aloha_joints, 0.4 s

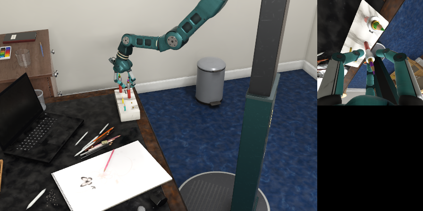R joints 7 32 51 21 -64 130, 560 -45 136, -17 -13 -98, -78 -59 21, 35, tips 0 -26 152, 22 13 152, -23 13 152. Torso joints 828. Base. Camera -239 1485 1145, 32 -77 -56, -93 -37 -1
[0.122, 0.564, 0.889, 0.370, -1.122, 2.264, 0.24, 0.000, -0.026, 0.152, 0.022, 0.013, 0.152, -0.023, 0.013, 0.152, 0.828, 0.000, 0.000, 0.000]

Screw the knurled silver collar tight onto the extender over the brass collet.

[0.138, 0.633, 0.758, 0.495, -1.411, 1.480, 0.24, 0.000, -0.026, 0.153, 0.022, 0.012, 0.152, -0.022, 0.013, 0.152, 0.828, 0.000, 0.000, 0.000]
